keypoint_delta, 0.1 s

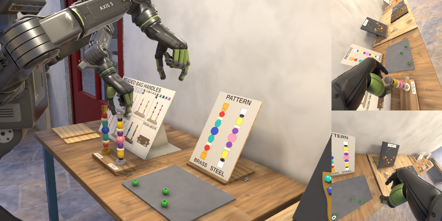R 20 147 864, -1 100 0, 97 1 -24, 20, tips 15 22 125, 15 72 125, 6 43 73, -10 40 66, -21 39 59. L -157 323 1095, 0 100 0, -90 0 44, 21, tips 15 -22 124, 15 -72 126, 6 -44 74, -10 -41 66, -21 -39 59. Base. Camera 547, 0 27 96, 100 -2 0

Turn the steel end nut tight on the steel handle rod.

R500500500500500500500500500t500500500i500500500m500500500r500500500l500500500 L501500500499500484499500518t500500500i500501500m500500499r500500500l499500499 B500500500
